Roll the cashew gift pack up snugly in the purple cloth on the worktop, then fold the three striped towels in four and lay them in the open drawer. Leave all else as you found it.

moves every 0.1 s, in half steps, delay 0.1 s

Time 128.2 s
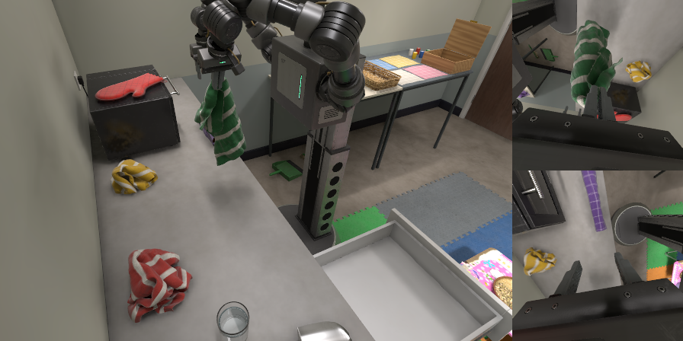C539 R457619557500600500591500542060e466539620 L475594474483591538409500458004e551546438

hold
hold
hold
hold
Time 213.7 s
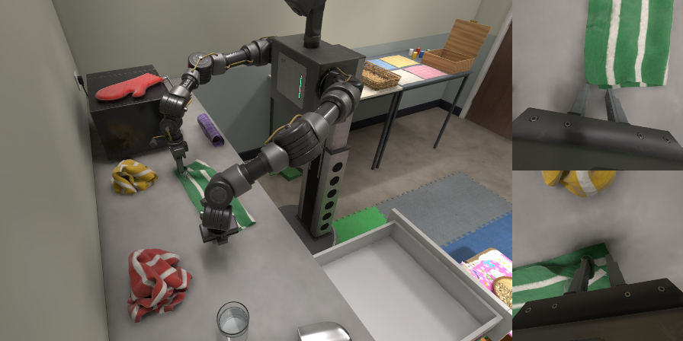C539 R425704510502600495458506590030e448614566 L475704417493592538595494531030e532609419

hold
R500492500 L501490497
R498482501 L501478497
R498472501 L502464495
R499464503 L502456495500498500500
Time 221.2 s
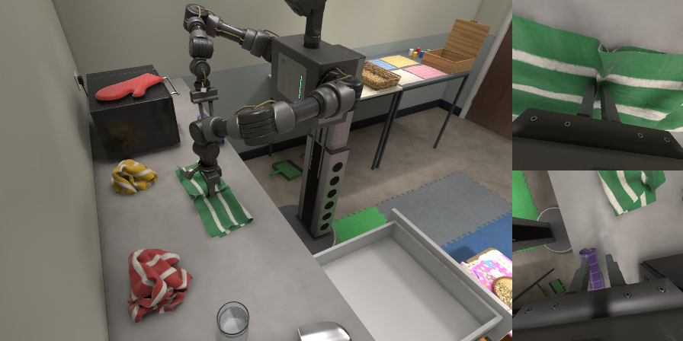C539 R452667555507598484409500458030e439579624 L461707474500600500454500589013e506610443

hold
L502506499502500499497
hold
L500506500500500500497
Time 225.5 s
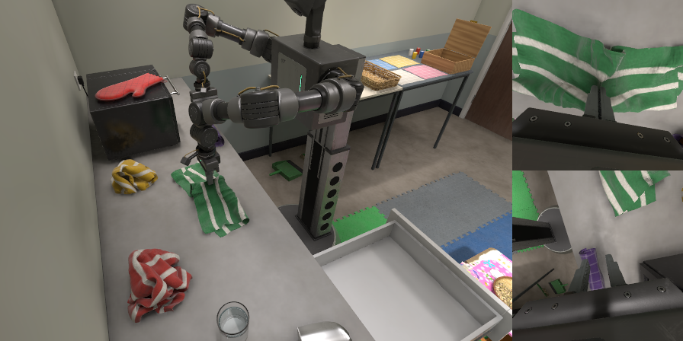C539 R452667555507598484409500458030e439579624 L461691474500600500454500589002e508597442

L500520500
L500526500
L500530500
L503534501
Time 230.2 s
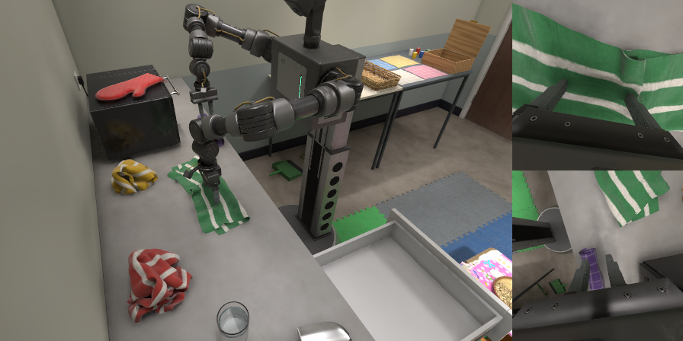C539 R452667555507598484409500458030e439579624 L461705474500600500454500589105e506607444

L491478518
L488490526
L487504529
L492516520
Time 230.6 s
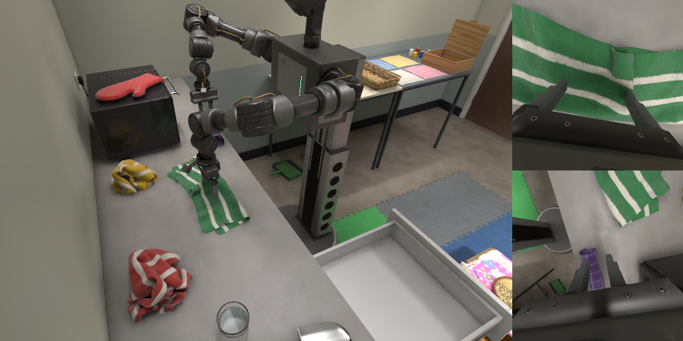C539 R452667555507598484409500458030e439579624 L460701477500600500453500588105e504605446

L495522509
L499522503
L500516500
L500510500
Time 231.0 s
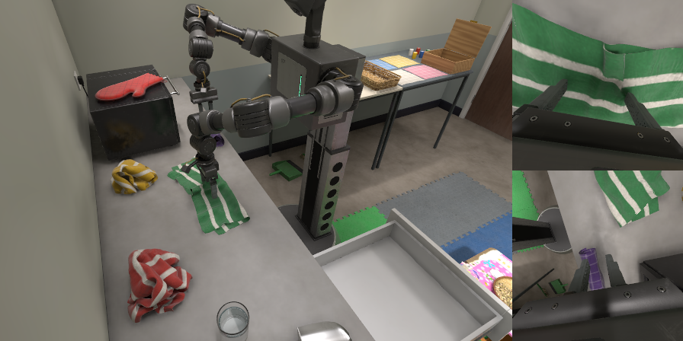C539 R452667555507598484409500458030e439579624 L459705480501600500453500588105e503607448

hold
hold
hold
hold
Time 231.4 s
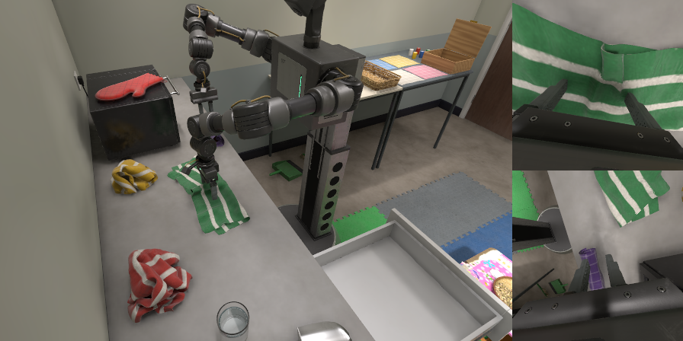C539 R452667555507598484409500458030e439579624 L459706480501600500453500588105e502608448

hold
L502502499
L500506500
L500508500
L500506500
L502506499
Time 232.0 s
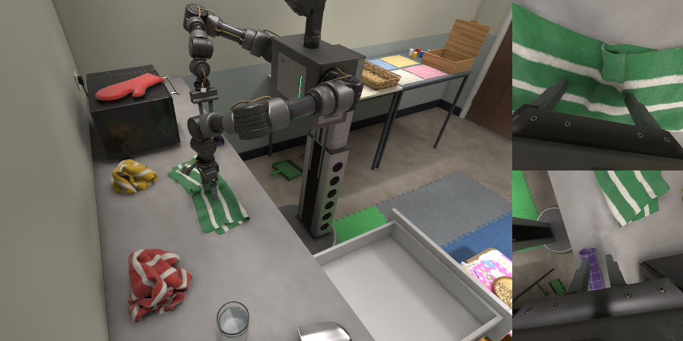C539 R452667555507598484409500458030e439579624 L459707480500600500453500588105e502609448

hold
hold
L500506500499498498492
hold
hold
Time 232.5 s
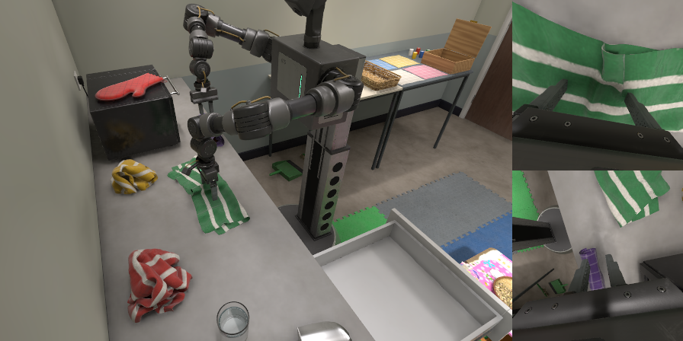C539 R452667555507598484409500458030e439579624 L459707480500600500453500588105e502609448

L502506499499500498492
hold
L501508497500500500492
L501506497
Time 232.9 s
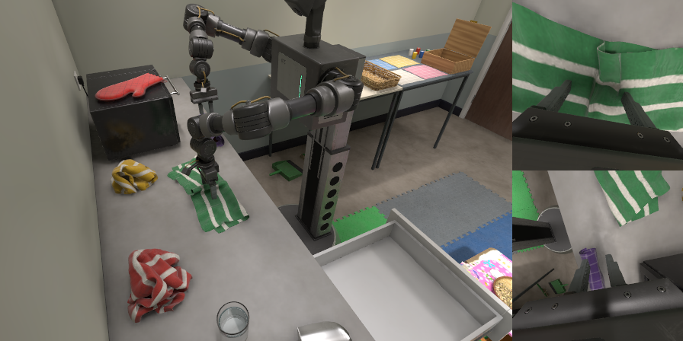C539 R452667555507598484409500458030e439579624 L459707480500600501453500588086e502609448

L501506497499500498492
hold
L502506499499500498492
hold
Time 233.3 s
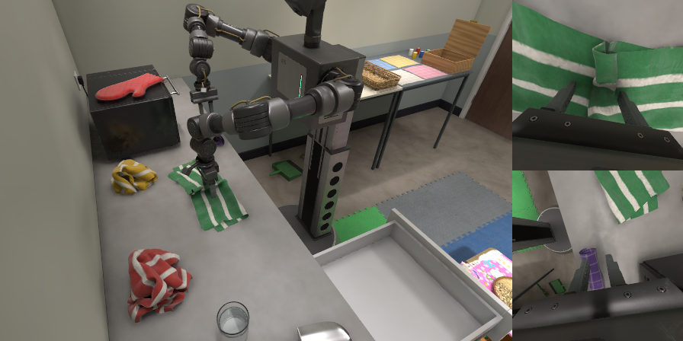C539 R452667555507598484409500458030e439579624 L459707480501600501453500588070e502609448

L501506497500500500492
hold
L501506497498500501492
hold
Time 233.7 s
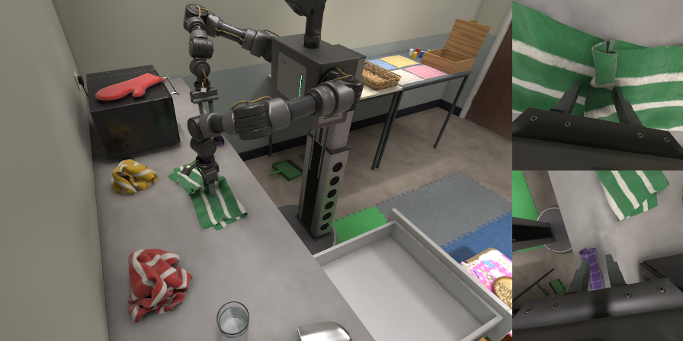C539 R452667555507598484409500458030e439579624 L459707480500600501453500588055e503609448

L502508499499500498492
hold
L502506499499500498492
hold
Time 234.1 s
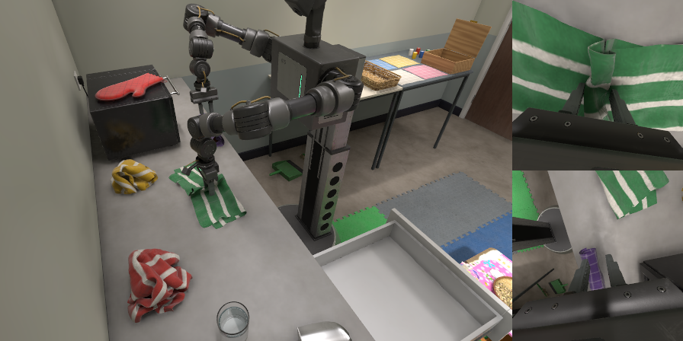C539 R452667555507598484409500458030e439579624 L459707480500600500453500588039e502609448

L501506497500500500492
hold
L501508497499500498492
hold
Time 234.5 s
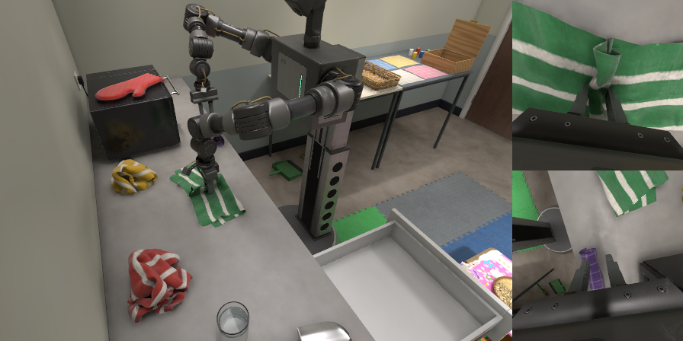C539 R452667555507598484409500458030e439579624 L459707480500600500453500588030e503609448

L502506499499500498492
hold
L503506496500500500494
hold
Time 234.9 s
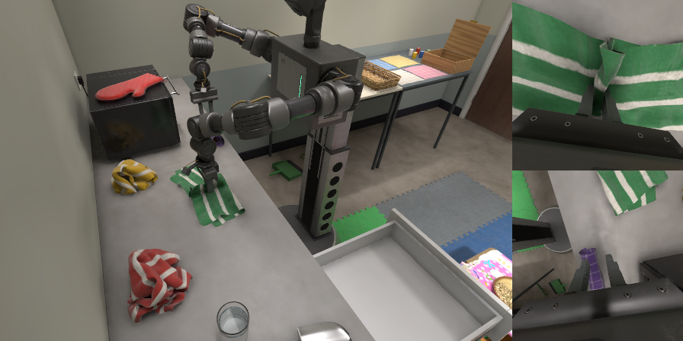C539 R452667555507598484409500458030e439579624 L458707480501600500453500588016e502609449

L503508496500500500496
hold
L501506497499500498497
hold
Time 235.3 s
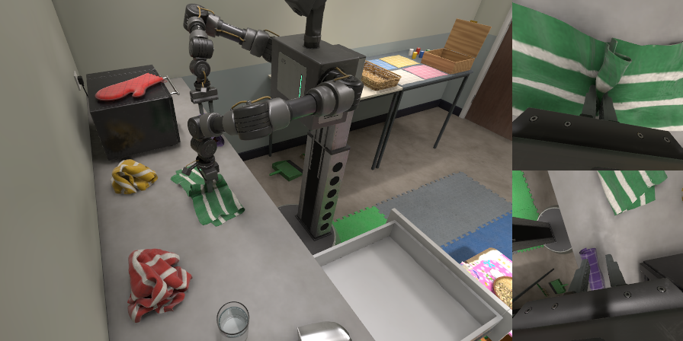C539 R452667555507598484409500458030e439579624 L459707480500600500453500588004e503609448

hold
hold
L501508497500500500497
hold
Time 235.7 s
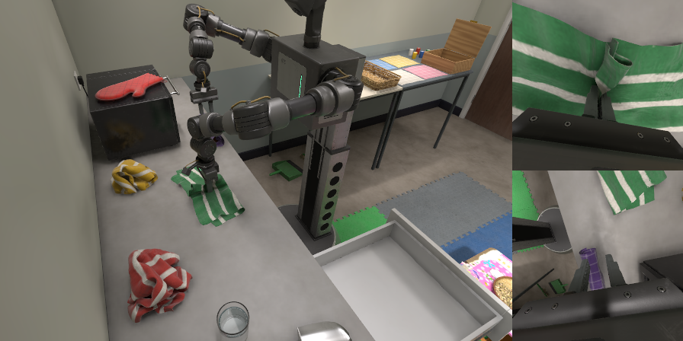C539 R452667555507598484409500458030e439579624 L459707480500600500453500588004e502609448

L501506497
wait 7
L502508499
hold
L501506497
hold
hold
hold
hold
L501502497
L501494497
L501484497
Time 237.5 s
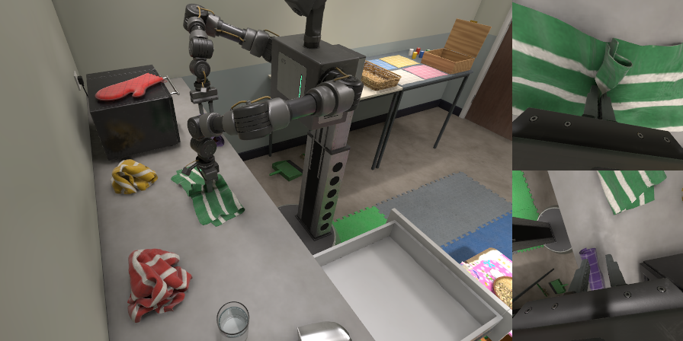C539 R452667555507598484409500458030e439579624 L459706480500600500453500588004e502609448

L502474499
L501464502
L501458502
L500454500
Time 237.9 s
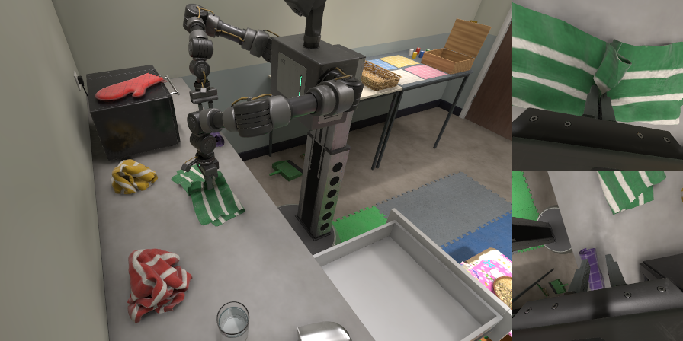C539 R452667555507598484409500458030e439579624 L459701480500600500453500588004e503606447

L500456500
L500456500
L502456499
L500460500
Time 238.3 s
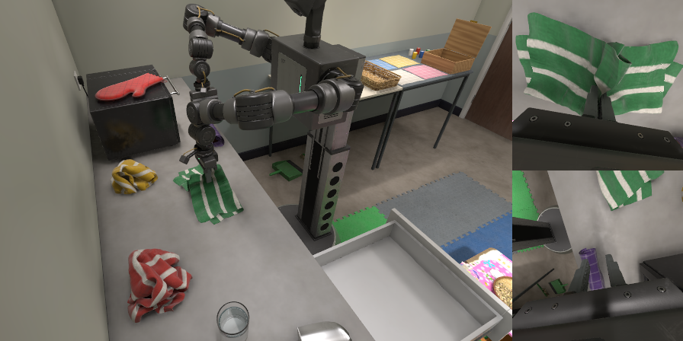C539 R452667555507598484409500458030e439579624 L459693480500600500453500588004e504600447

L500468500
L500476500e502478504
L500484500e501476506
L500490500
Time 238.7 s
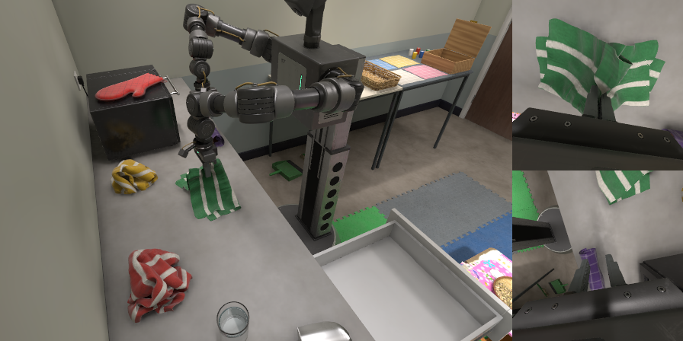C539 R452667555507598484409500458030e439579624 L459686480501600500453500588004e505595447

hold
hold
hold
L502494499
L500484500
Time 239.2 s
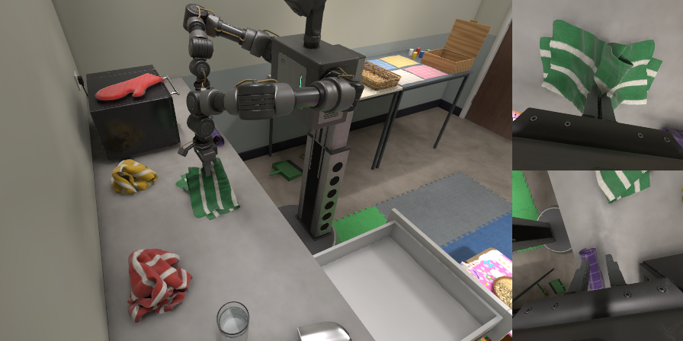C539 R452667555507598484409500458030e439579624 L459685480501600500453500588004e505593447

L500472500
L500464500e505464506
L500452500e509450509
L503446501e510448511
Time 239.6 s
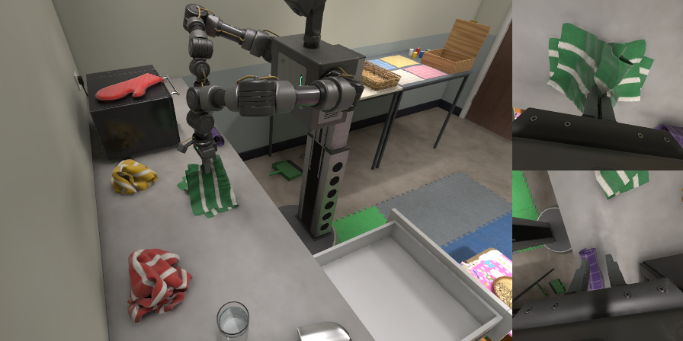C539 R452667555507598484409500458030e439579624 L459680480500600500453500588004e506589447

L501440502
L502440499
L502440499500498500500e515454508
L504442498503496501500e520446508
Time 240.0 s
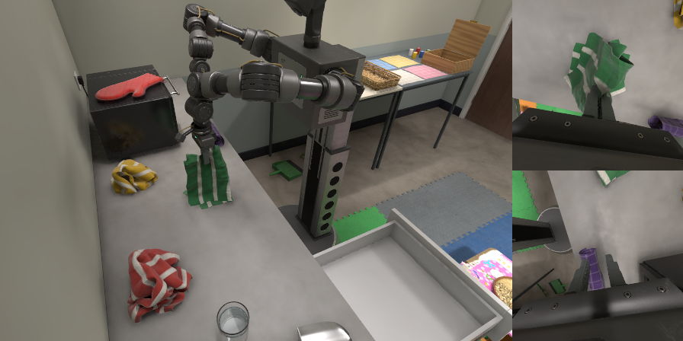C539 R452667555507598484409500458030e439579624 L459669480500600500453500588004e508580449

L506442495503494501500
L510444493505494502500
L509450491505492502500
L508458489504492503500
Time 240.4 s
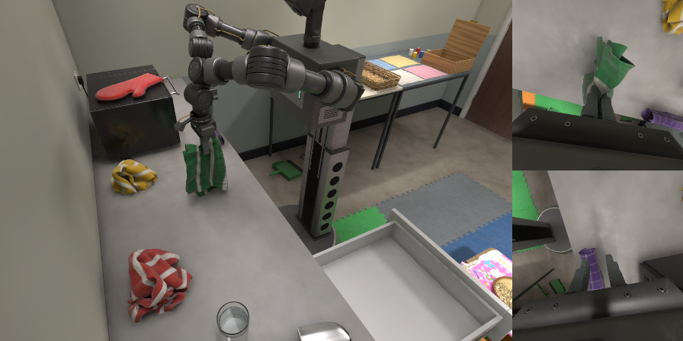C539 R452667555507598484409500458030e439579624 L460658479499600502450498587004e513571449

L505468493503494501500
L505478497503496501500
L502488499
hold
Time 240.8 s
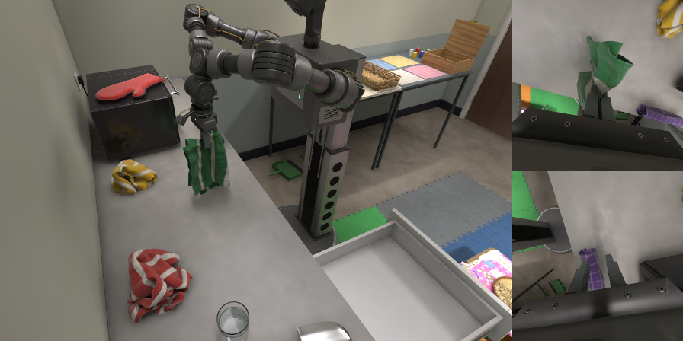C539 R452667555507598484409500458030e439579624 L461651478498600504446495584004e517568447

hold
hold
hold
hold
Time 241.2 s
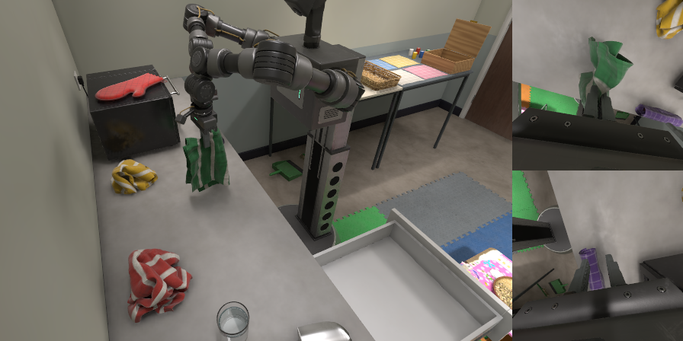C539 R452667555507598484409500458030e439579624 L461650477498600505446495584004e517567447

hold
hold
hold
hold
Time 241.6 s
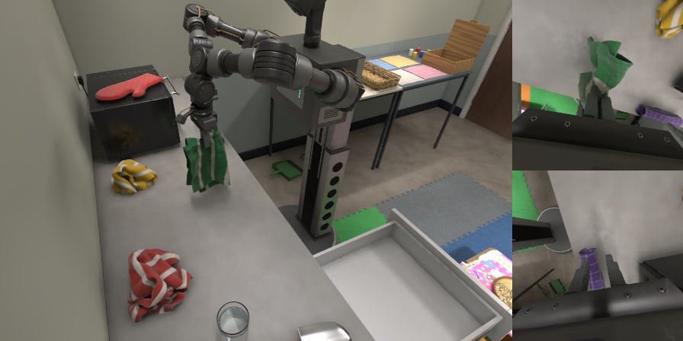C539 R452667555507598484409500458030e439579624 L461650477498600504446495584004e517567447

hold
hold
hold
hold
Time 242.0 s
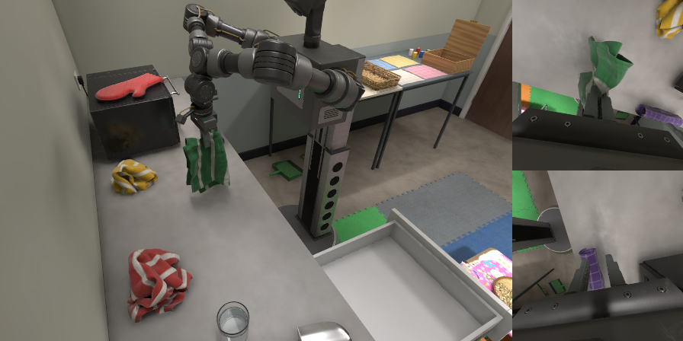C539 R452667555507598484409500458030e439579624 L461650477498600504446495584004e517567447

hold
hold
L510498493502496504500
L521498483504492504500
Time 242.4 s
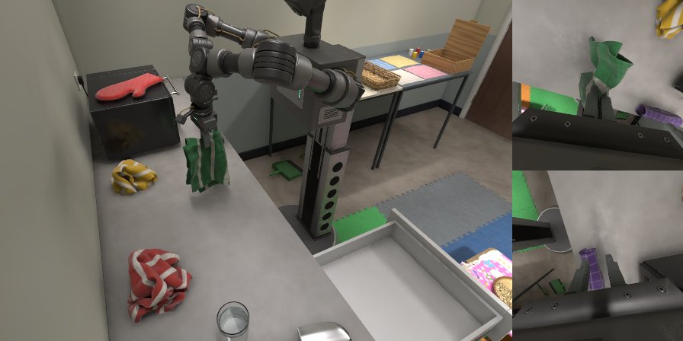C539 R452667555507598484409500458030e439579624 L461650477498600504446495584004e517567447

L535498472508488507500
L546496462509486509500
L558496451512482510500
L568494444512478512500e601514415
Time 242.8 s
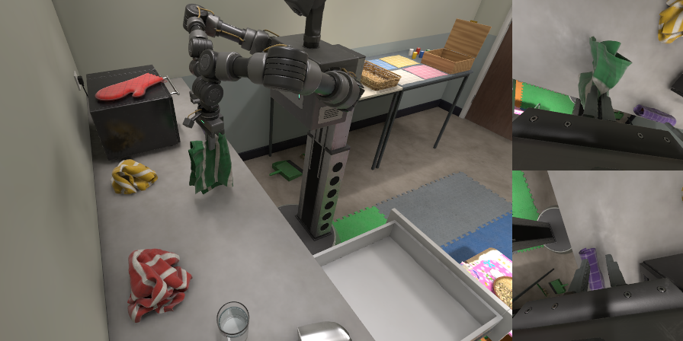C539 R452667555507598484409500458030e439579624 L466650474494600507441491581004e525569437

L571494440513474513500e613520417
L571494440514474515500e620526423
L573494440515476513500
L571494440515476513500
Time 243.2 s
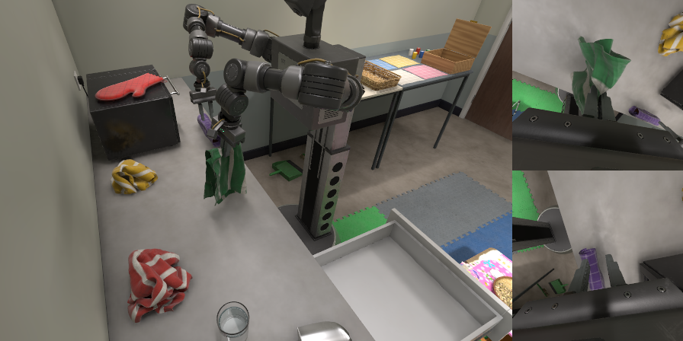C539 R452667555507598484409500458030e439580624 L479649462484598514431478569004e547573420

L574496441513474513500
L575496445512474514500
L581500451510474515500
L583504457508474516500
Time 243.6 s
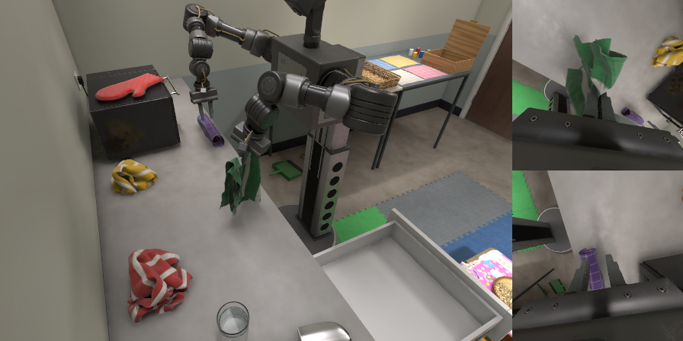C539 R452667555507598484409500458030e439579624 L495648449469593520422464552004e573582410

L586504462506474517500
L585504465504476518500
L587506464504474518500
L587506464506474517500
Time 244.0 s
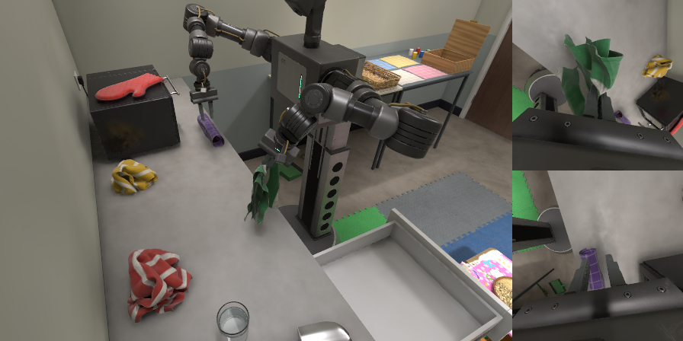C539 R452667555507598484409500458030e439579624 L512649441455588517420452536004e600596407

L587506464506474517500
L585506465505476515500
L584506463505474515500e606594561
L586506462504474518500e610578579
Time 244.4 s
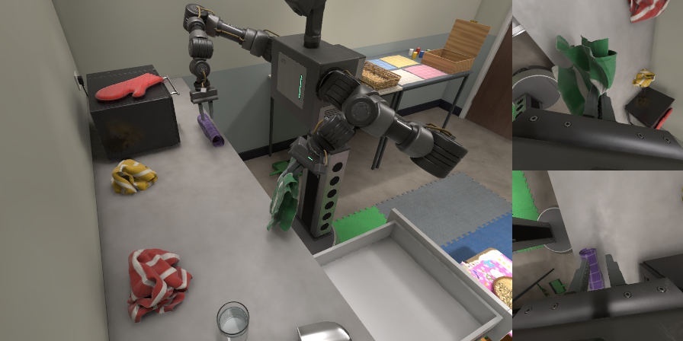C539 R452667555507598484409500458030e439579624 L528650434443582512421442521004e625616415

L588508461503474516500e615556593
L586508458504474513500e612526601
L581516451504476512500e601502602
L577522444502476508500e584486593
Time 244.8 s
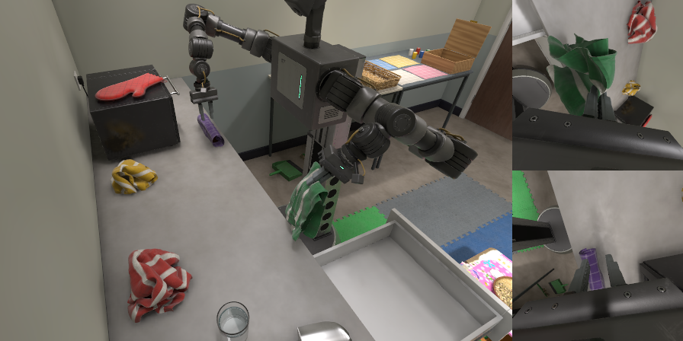C539 R452667555507598484409500458030e439579624 L547651425432574503427432503004e647628432

L573530440499476503500e560496575
L571534436500476500500e540506558
L570536434500478500500e529516550
L570536434500478500500e523514542
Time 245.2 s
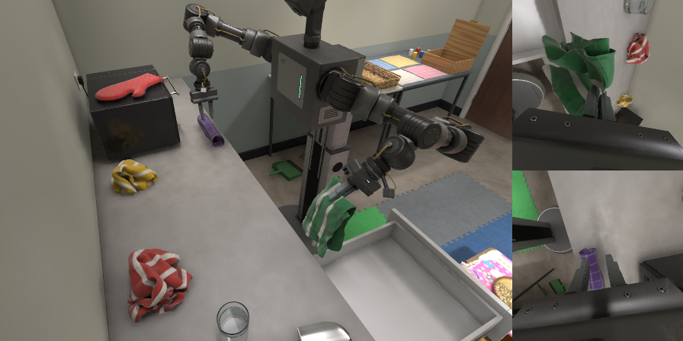C539 R452667555507598484409500458030e439579624 L560656415430571493429430493004e661628448

L564536431499480498500e512510525
L557536425500482496500e504504507
L545534420501484493500e493496486
L538534414503488492500e486488471
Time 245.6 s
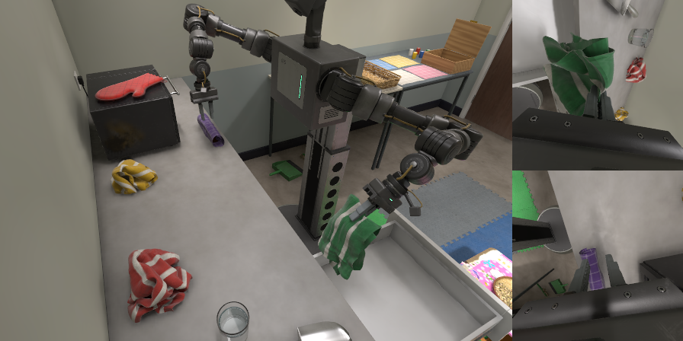C539 R452667555507598484409500458030e439579624 L575664399432572483431430482004e664630453

L534532412503490492500e479486461
L534532412503490492500
L534532412502488490500
L533532413502488490500
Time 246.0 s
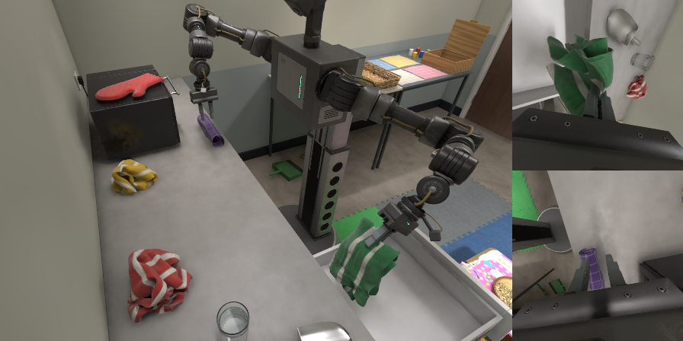C539 R452667555507598484409500458030e439579624 L583671382437575480429434475004e660627447

L531530409502490490500
L526530409502492490500e455476440
L522532409504494489500e443478434
L520530410504494489500
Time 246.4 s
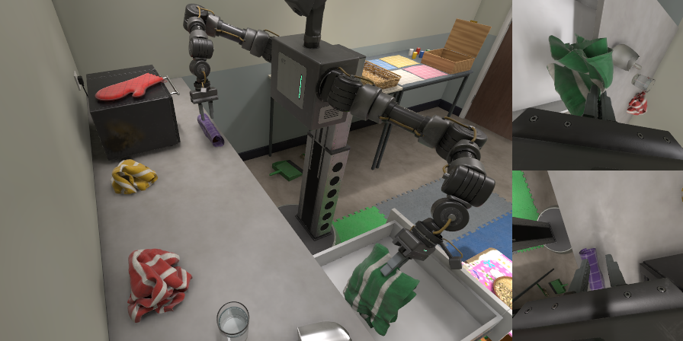C539 R452667555507598484409500458030e439579624 L589677364444579477427439470004e653622437

L517526420504494489500
L512520434504496489500
L507516450503496492500
L504510462502498495500
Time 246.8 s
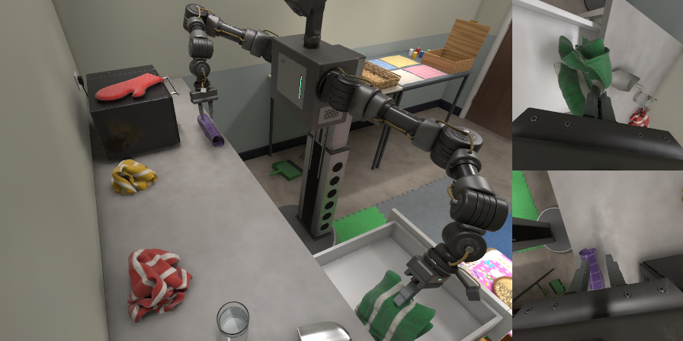C539 R452667555507598484409500458030e439579624 L593683348450584478424445466004e640617424

L501506479
hold
hold
hold
